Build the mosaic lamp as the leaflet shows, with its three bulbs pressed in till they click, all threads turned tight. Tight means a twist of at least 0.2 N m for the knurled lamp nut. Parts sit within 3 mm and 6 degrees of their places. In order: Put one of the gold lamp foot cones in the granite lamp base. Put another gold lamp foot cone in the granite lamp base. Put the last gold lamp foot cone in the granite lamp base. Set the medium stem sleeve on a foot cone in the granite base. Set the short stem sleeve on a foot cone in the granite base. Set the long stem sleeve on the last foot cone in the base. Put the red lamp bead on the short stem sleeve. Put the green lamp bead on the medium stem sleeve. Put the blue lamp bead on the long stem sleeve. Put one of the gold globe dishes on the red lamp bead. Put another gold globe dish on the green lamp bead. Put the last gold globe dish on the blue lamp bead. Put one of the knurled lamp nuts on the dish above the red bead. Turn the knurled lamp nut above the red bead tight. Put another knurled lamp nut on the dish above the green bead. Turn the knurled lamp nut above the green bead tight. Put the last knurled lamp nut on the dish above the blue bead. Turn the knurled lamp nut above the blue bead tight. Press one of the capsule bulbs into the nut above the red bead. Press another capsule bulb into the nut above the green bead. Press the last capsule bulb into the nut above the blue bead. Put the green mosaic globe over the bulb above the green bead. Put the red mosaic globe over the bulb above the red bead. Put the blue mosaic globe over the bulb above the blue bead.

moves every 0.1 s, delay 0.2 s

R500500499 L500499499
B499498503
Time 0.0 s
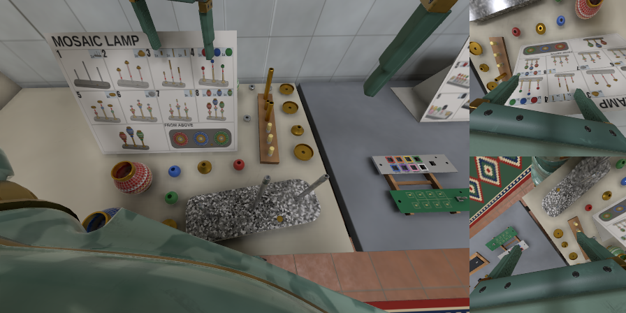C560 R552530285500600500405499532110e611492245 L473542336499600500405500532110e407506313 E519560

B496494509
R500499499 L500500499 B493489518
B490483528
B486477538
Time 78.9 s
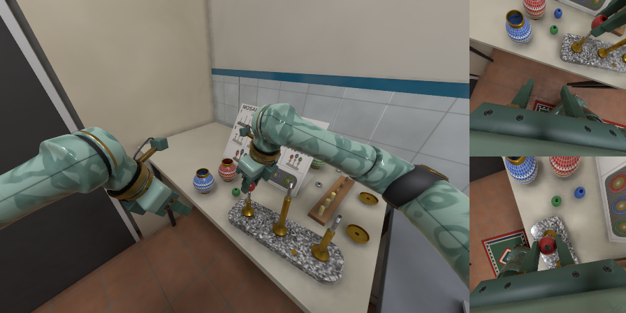C532 R510583336482597519573500568032e585556305 L466578317531587538578500437053e387557272 E492532

R501517499
R500511499
R500505500
hold
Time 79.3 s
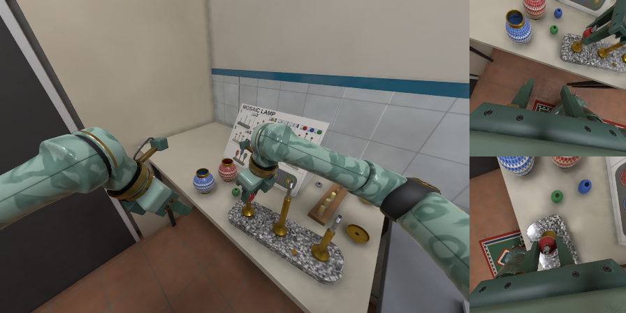C532 R510592337482597519573500568032e586561304 L466578317531587538578500437053e387557271 E492532

hold
R500502499500500500513
hold
hold
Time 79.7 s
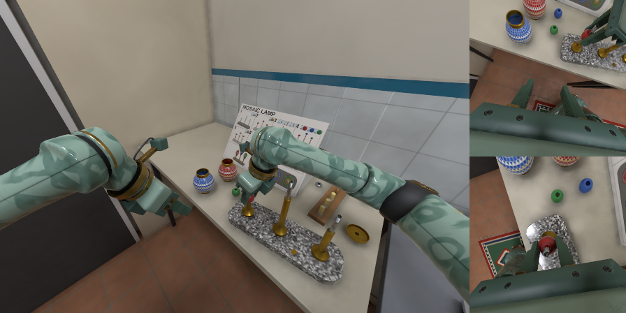C532 R510592337482596519573500568034e586562304 L466578317531587538578500437053e387557272 E492532

R500499500
hold
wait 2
R500487500 L506503508498496501500
R500474500 L513507517496491503500
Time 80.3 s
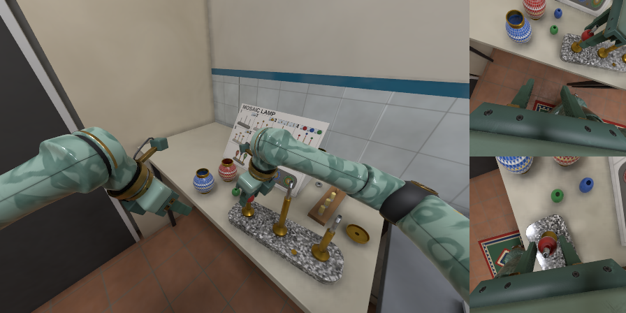C532 R510593337482597519573500568045e586562304 L466578317531587538578500437053e387557271 E492532

R502464501500502500500 L520512526494489504500
R504459502501504500500 L523514532494488504500
R509453504501508501500 L525516536494487503500
R515450507501511501500 L525517537495487503500
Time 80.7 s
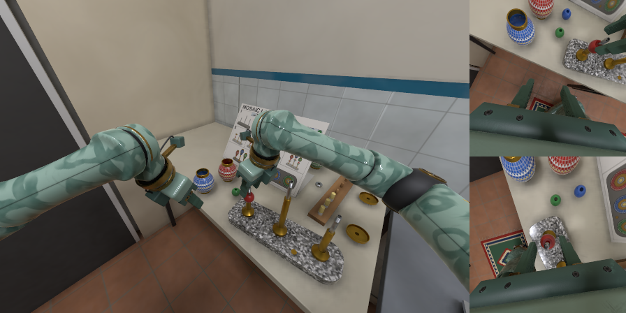C532 R511579337483596520575500566045e585551306 L473582328521592534586499449053e399555281 E492532

R522451511501513501500 L526518537497486502500
R526452514501514501500 L527517538500486501500
R530454516501516501500 L528518538503486499500
R532457517502516501500 L528518537506486498500
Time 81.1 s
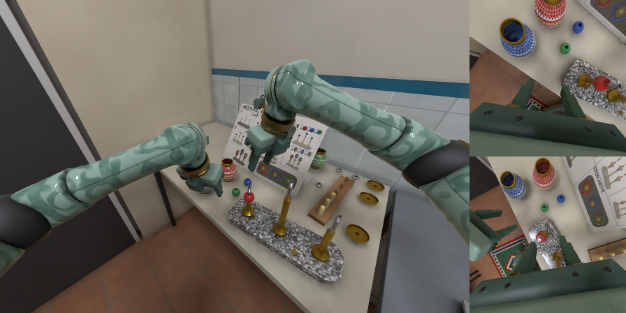C532 R519558342485596525586500551045e589536304 L484590344511594532595500467053e418555290 E492532

R533458518504516501500 L529519534509487498500
R533458519506515501500 L528518530511489498500
R533457520507513502500 L524514523510492499500
R532457520508512502500 L518510516508494499500
